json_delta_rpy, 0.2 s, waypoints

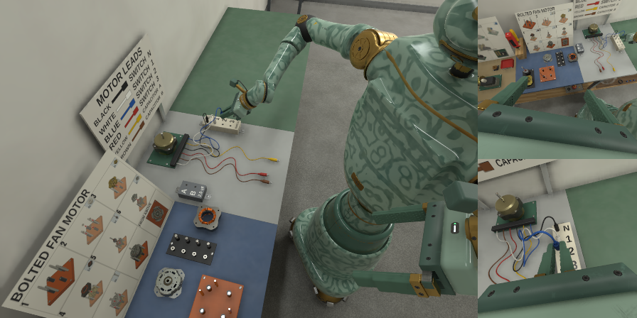R 456 -465 96, 64 -37 -68, -50 -87 1, 10. L 392 245 480, 55 -40 -73, -75 -62 -22, 110. Base. Camera 614 317 883, -15 -57 -81, -96 29 -2

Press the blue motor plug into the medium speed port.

{"right": {"position": {"x": -0.3, "y": -0.3, "z": -5.0}, "rotation": {"roll": -0.2, "pitch": -0.1, "yaw": 0.0}, "grip": 0.00}, "left": {"position": {"x": -0.1, "y": 0.1, "z": 0.0}}}
